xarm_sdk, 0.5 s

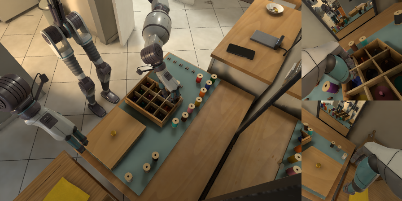R 648 -471 253, 0 0 -100, 100 5 0, 81, tips 22 7 153, 30 108 155, 6 109 154. L 764 -3 53, 7 -2 -100, -100 2 -8, 7, tips 22 -46 153, 30 -73 154, 6 -73 154. Camera 1025 -485 899, -32 41 -85, 79 61 -1
right.set_servo_cartesian([647.8, -471.2, 253.0, 179.9, -0.3, 92.9])
right.set_gripper_position(578)
right.move_thumb(21.5, 7.1, 153.4)
right.move_index(29.8, 108.0, 154.8)
right.move_middle(5.8, 108.7, 154.5)
left.set_servo_cartesian([764.1, -3.3, 53.2, -175.7, -1.3, -91.2])
left.set_gripper_position(47)
left.move_thumb(22.4, -45.6, 153.0)
left.move_index(30.4, -72.6, 154.4)
left.move_middle(6.2, -72.7, 154.1)

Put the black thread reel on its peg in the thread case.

right.set_servo_cartesian([752.4, -397.9, 241.3, 179.9, 0.3, 98.7])
right.set_gripper_position(320)
right.move_thumb(21.5, 25.3, 153.4)
right.move_index(29.7, 90.6, 154.8)
right.move_middle(5.8, 90.6, 154.5)
left.set_servo_cartesian([767.6, 15.3, 130.4, -175.9, -1.4, -91.4])
left.set_gripper_position(81)
left.move_thumb(22.2, -41.2, 153.1)
left.move_index(29.4, -73.6, 154.5)
left.move_middle(6.2, -73.6, 154.1)
